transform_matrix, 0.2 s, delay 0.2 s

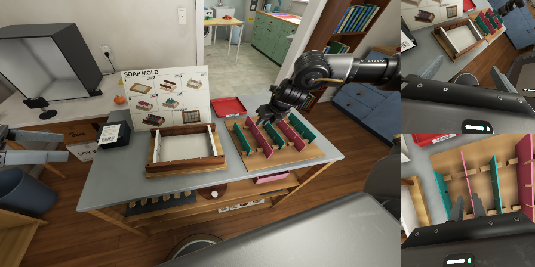R 500 -419 117, 32 -2 -95, -7 -100 -1, 22. L 396 226 311, 23 -75 -63, -82 -50 29, 110. Base. Camera 126 -23 561, 65 -19 -74, -28 -96 0
right matrix: 0.944 -0.071 0.322 0.500 -0.069 -0.997 -0.017 -0.419 0.323 -0.006 -0.946 0.117; gripper: 0.022
left matrix: 0.529 -0.816 0.231 0.396 -0.443 -0.499 -0.745 0.226 0.724 0.292 -0.626 0.311; gripper: 0.110
base: 0.000 0.000 0.000

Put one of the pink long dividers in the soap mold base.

right matrix: 0.943 -0.072 0.324 0.500 -0.070 -0.997 -0.019 -0.420 0.324 -0.004 -0.946 0.104
left matrix: 0.529 -0.817 0.229 0.397 -0.444 -0.497 -0.746 0.227 0.723 0.293 -0.626 0.311
